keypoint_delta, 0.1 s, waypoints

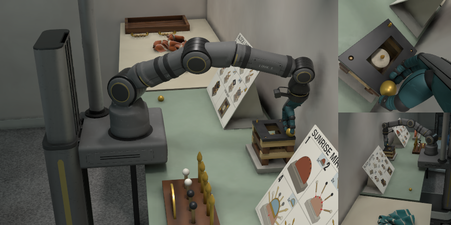R 365 697 1359, 2 94 -34, -5 34 94, 34, tips 13 16 104, 18 62 105, 3 63 105. Base. Camera 836, -1 42 91, 100 3 0

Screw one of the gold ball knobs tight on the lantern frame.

R501502499499498496499502504t499500500i500501500m500499500 B501500500
